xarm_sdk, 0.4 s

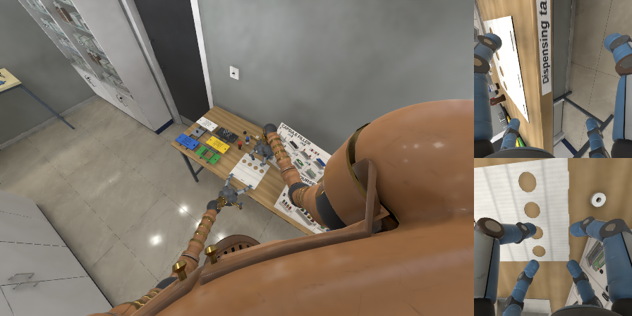R 597 -450 879, -1 10 -100, -33 -94 -9, 79, tips 0 -49 179, 50 0 179, 0 50 179, -50 0 179. L 487 -206 778, 39 -66 -64, -84 4 -54, 195, tips 0 110 179, 110 0 179, 0 -110 179, -110 0 179. Base. Head -25 57. Camera 98 -31 1853, 49 -23 -84, -42 -91 0
right.set_servo_cartesian([597.0, -449.7, 878.7, -175.1, 2.5, -19.2])
right.set_gripper_position(345)
right.move_thumb(0.0, -49.4, 179.1)
right.move_index(50.0, -0.1, 179.2)
right.move_middle(0.0, 49.5, 179.2)
right.move_ring(-49.5, -0.1, 179.2)
left.set_servo_cartesian([486.7, -205.9, 777.9, -139.7, -33.0, -117.2])
left.set_gripper_position(850)
left.move_thumb(0.0, 109.7, 178.8)
left.move_index(109.8, 0.0, 178.8)
left.move_middle(0.0, -109.8, 178.8)
left.move_ring(-109.8, 0.0, 178.8)
base.move(0.0, 0.0, 0.0)
head.move(-24.7, 57.0)

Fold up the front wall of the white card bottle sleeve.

right.set_servo_cartesian([608.1, -462.0, 832.9, -173.2, 0.2, -25.1])
right.set_gripper_position(347)
right.move_index(49.8, -0.1, 179.3)
right.move_middle(0.0, 49.8, 179.3)
right.move_ring(-49.8, -0.1, 179.3)
left.set_servo_cartesian([494.0, -219.7, 749.9, -139.9, -32.8, -117.2])
left.move_thumb(0.0, 109.8, 178.8)
left.move_middle(0.0, -109.9, 178.8)
left.move_ring(-109.9, 0.0, 178.8)
base.move(0.1, -0.1, 0.0)
